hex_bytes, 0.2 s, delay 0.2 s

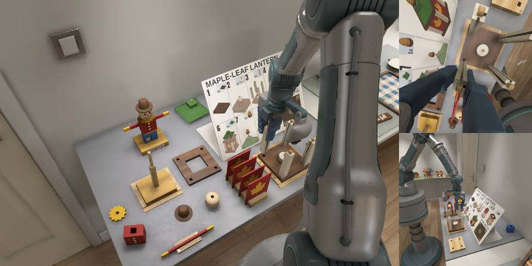R 225 711 651, 0 100 1, 51 1 -86, 19. Base. Camera 852, 0 73 68, 100 1 0

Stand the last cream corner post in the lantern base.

7F0800873800800800E61800800800
